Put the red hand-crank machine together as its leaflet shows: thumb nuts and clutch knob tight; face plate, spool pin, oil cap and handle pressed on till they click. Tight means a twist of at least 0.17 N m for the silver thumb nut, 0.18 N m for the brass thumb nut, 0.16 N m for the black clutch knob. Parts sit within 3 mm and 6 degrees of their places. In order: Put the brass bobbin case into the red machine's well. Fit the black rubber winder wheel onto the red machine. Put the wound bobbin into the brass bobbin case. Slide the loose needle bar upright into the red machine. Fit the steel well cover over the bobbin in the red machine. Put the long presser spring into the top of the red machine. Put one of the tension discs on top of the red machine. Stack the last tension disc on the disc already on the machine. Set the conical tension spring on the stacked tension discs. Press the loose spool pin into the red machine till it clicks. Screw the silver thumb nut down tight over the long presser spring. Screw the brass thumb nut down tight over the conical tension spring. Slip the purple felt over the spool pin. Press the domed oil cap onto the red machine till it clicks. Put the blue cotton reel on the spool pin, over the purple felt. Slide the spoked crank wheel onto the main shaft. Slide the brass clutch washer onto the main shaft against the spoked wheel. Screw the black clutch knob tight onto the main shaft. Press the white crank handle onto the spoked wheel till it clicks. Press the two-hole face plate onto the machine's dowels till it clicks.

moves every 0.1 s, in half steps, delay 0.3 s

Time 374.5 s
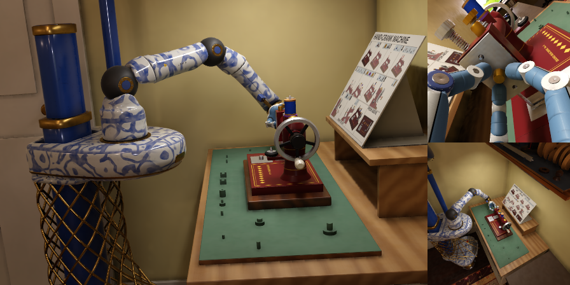C513 R550580642497498400472596499019t500483647i515509647m485509647e496524684

R433450511e455428524
R440456502
R456466500
R476482499
hold
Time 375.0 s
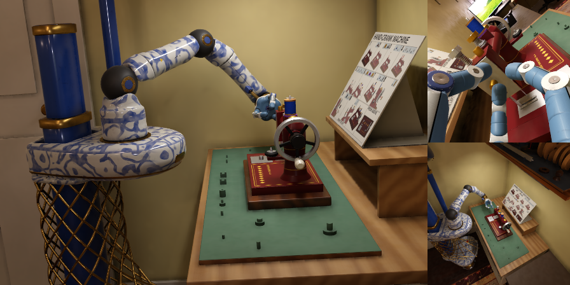C513 R539572651498498400472596499019t500483647i515509647m485509647e487515693

hold
hold
R498498500500500502500
hold
R500500500
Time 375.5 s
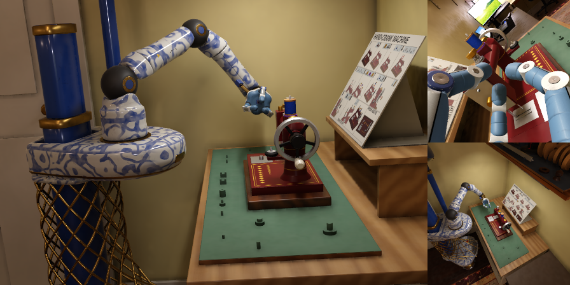C513 R533567651497498400472596499019t500483647i515509647m485509647e483508694

hold
hold
hold
hold
hold
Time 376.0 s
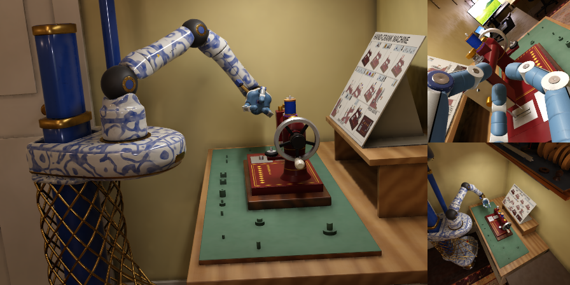C513 R533567651497498400471596499019t500483647i515509647m485509647e483508694

hold
hold
hold
hold
hold
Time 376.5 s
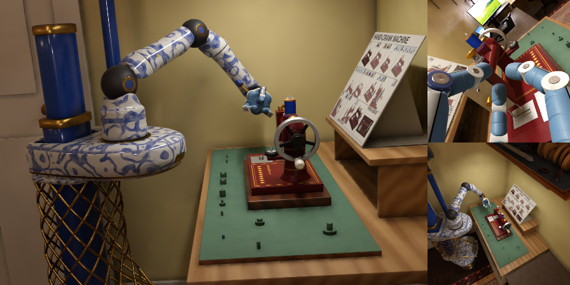C513 R533567651497498400471596499019t500483647i515509647m485509647e483508694

done
